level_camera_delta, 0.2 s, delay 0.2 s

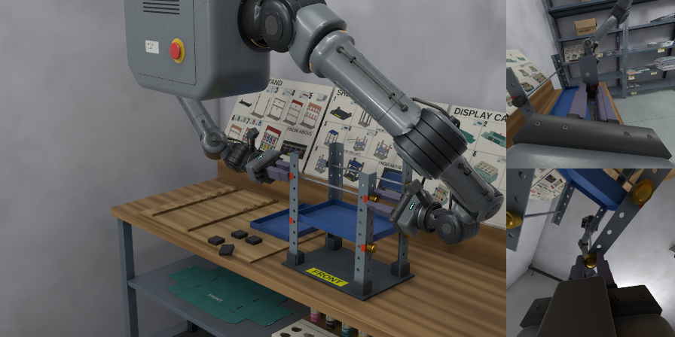R 275 508 1445, -65 0 76, -56 67 -48, 24. L 91 507 1658, 65 -1 -76, -71 33 -62, 19. Base. Camera 754, 0 28 96, 100 1 0

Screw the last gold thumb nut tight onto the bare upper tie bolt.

R500500501500500499515 L501500499500500501481 B500500500
